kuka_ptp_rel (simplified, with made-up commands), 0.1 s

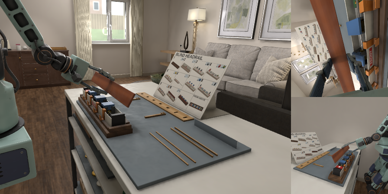R joints -88 40 -34 126 71 -33 83, 475 324 151, 86 1 -50, -50 9 -86, 55. Torso joints 395. Base. Camera 41 -501 371, 60 75 -28, 79 -62 2

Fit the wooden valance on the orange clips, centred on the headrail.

PTP_REL {A1 -3.88, A2 4.94, A3 1.55, A4 -0.56, A5 4.26, A6 -7.89, A7 2.25}
GRIP(45.5)
